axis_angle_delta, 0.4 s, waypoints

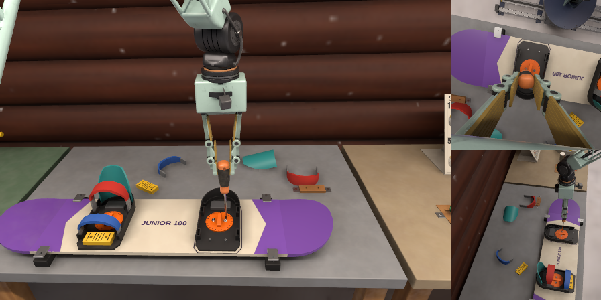R 621 -320 247, -6 0 -100, -4 100 1, 32. Camera -93 -367 717, 86 5 -51, 4 -100 -3

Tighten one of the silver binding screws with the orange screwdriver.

position: -0.1 0.3 0.1; rotation: 0.00 0.01 1.00 41.8; gripper: 1.7
